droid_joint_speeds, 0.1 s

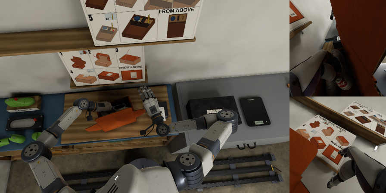R joints 45 63 -87 138 -50 -73 102, 490 -180 315, 84 9 -53, 53 5 85, 96, tips 15 -12 123, 21 106 124, 4 106 125, -13 107 122, -28 104 102. L joints 69 30 -92 77 -59 56 130, 501 36 141, -33 -10 -94, -10 99 -7, 11, tips 19 -33 120, 16 -75 126, 6 -44 74, -10 -40 66, -21 -40 60. Torso joints 874. Base. Camera 140 -68 1236, 35 -13 -93, -34 -94 0

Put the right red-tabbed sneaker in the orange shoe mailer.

[-0.01, -0.01, -0.01, 0.02, -0.01, -0.02, -0.02, 0.00, 0.000, 0.000, 0.000, 0.000, 0.000, 0.000, 0.000, 0.000, 0.000, 0.000, 0.000, 0.000, 0.000, 0.000, 0.000, -0.20, -0.13, 0.01, -0.35, 0.06, 0.04, -0.28, 0.34, 0.000, 0.000, 0.000, 0.000, 0.000, 0.000, 0.000, 0.000, 0.000, 0.000, 0.000, 0.000, 0.000, 0.000, 0.000, 0.000, 0.000, 0.000, 0.00]
